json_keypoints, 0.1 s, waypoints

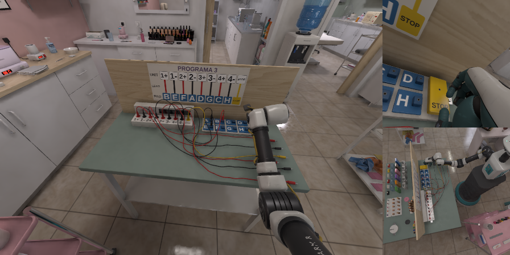R 673 -413 80, 21 -3 -98, 83 -52 19, 10, tips 18 29 106, 17 65 108, 6 43 75, -10 41 66, -22 39 60. Base. Head -6 35. Camera 142 -13 567, 74 -8 -67, -10 -99 1
{"arm": {"points": [647.8, -409.4, 197.4, 660.3, -405.2, 77.2, 685.3, -420.8, 83.0], "thumb": [17.7, 28.9, 106.2], "index": [17.5, 64.8, 108.0], "middle": [6.3, 43.1, 74.5], "ring": [-10.1, 40.7, 66.1], "little": [-21.5, 39.0, 59.7]}, "base": [0.0, 0.0, 0.000], "head": [-0.101, 0.603]}

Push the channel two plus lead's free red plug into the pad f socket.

{"arm": {"points": [643.9, -429.6, 187.7, 637.7, -444.9, 67.8, 666.3, -456.4, 71.9], "thumb": [17.7, 28.8, 106.2], "index": [17.5, 65.1, 107.0], "middle": [6.3, 43.2, 74.8], "little": [-20.7, 39.1, 59.2]}, "head": [-0.109, 0.602]}
